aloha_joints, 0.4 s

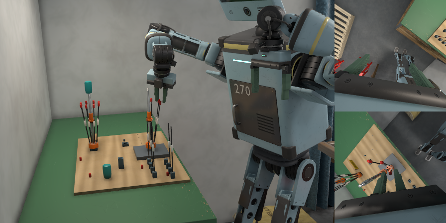R joints 129 44 -113 119 -74 99 28, 357 -259 258, -11 -34 -93, -67 72 -18, 21. L joints 130 69 -86 120 116 -111 56, 322 333 378, 0 0 -100, 0 -100 0, 110. Torso joints 506. Base. Camera 1141 1167 625, -48 -84 -25, -86 50 -4
[2.265, 1.204, -1.500, 2.089, 2.024, -1.941, 0.978, 1.00, 2.260, 0.765, -1.969, 2.084, -1.285, 1.736, 0.494, 0.19, 0.506, 0.000, 0.000, 0.000]

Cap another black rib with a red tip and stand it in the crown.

[2.265, 1.203, -1.500, 2.090, 2.025, -1.940, 0.981, 1.00, 2.305, 0.938, -1.938, 2.144, -1.316, 1.800, 0.222, 0.19, 0.506, 0.000, 0.000, 0.000]
